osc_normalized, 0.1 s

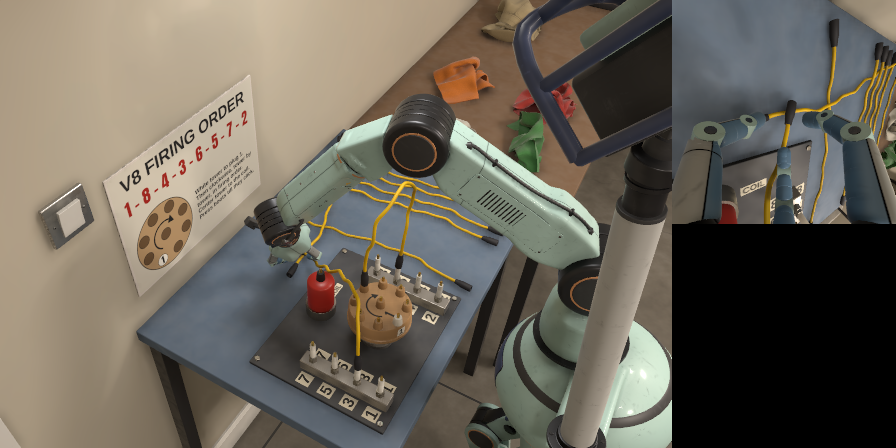R 576 19 882, 19 -50 -85, -44 -81 38, 49, tips 0 -32 147, 28 16 147, -28 17 147. Base. Camera -7 830 1904, 37 -63 -69, -86 -52 1

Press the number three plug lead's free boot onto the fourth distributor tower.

[0.000, 0.000, 0.000, 0.000, 0.000, 0.000, 0.31, 0.000, 0.000, 0.000, 0.000, 0.000, 0.000, 0.000, 0.000, 0.000, 0.000, 0.000, 0.000]
